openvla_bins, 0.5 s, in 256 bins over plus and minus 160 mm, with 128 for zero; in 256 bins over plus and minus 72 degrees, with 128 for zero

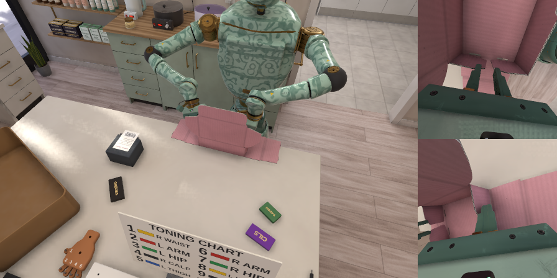R -46 -42 1207, 23 93 27, -86 7 50, 0. L 192 -17 1152, 0 66 75, 36 -70 61, 26. Base. Camera 938, -1 -65 -76

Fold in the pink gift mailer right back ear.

156 150 110 129 109 147 0 128 128 128 128 128 128 67 128 128 128
